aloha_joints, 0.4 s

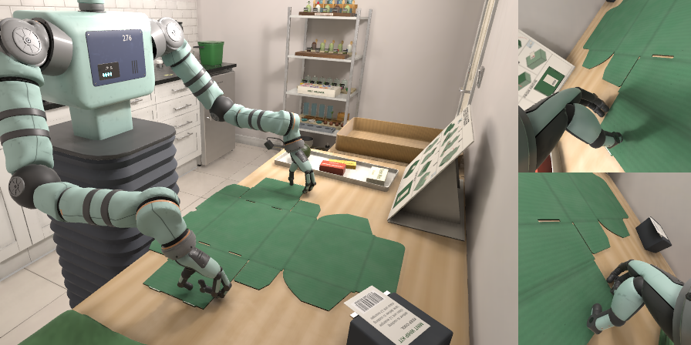R joints 22 22 -9 78 50 -79 17, 510 -268 4, -13 -4 -99, 95 26 -14, 28, tips 13 11 91, 13 68 92, 5 36 63. L joints 23 27 -15 81 53 -79 24, 509 264 17, -13 3 -99, -96 25 14, 41, tips 13 -13 104, 18 -66 105, 4 -66 105. Torso joints 380. Base. Camera 855 -722 528, -40 82 -41, 89 45 2
[0.403, 0.470, -0.263, 1.416, 0.926, -1.375, 0.421, 0.51, 0.013, -0.013, 0.104, 0.018, -0.066, 0.105, 0.004, -0.066, 0.105, 0.389, 0.387, -0.165, 1.362, 0.869, -1.371, 0.294, 0.35, 0.013, 0.011, 0.091, 0.013, 0.068, 0.092, 0.005, 0.036, 0.063, 0.380, 0.000, 0.000, 0.000]

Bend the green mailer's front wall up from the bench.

[0.427, 0.472, -0.276, 1.502, 0.988, -1.476, 0.443, 0.50, 0.013, -0.012, 0.104, 0.018, -0.065, 0.105, 0.004, -0.066, 0.105, 0.333, 0.387, -0.163, 1.553, 0.888, -1.461, 0.369, 0.35, 0.013, 0.011, 0.090, 0.013, 0.068, 0.091, 0.005, 0.037, 0.063, 0.380, 0.000, 0.000, 0.000]
